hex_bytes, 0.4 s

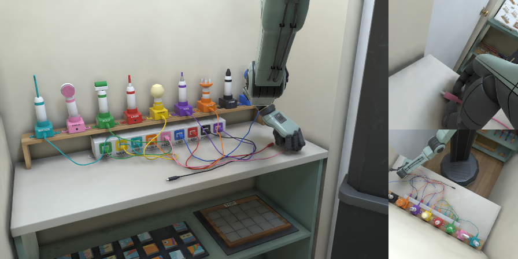R 354 530 1195, 19 97 15, 61 0 -79, 11, tips 22 35 129, 23 77 131, 8 52 90, -14 49 80. Base. Camera 533, -1 35 94, 100 2 0

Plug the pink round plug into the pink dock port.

7EB7FC86B800800800F7B80584C7E980D7AB7E780C7FB7F18068037F0800800800
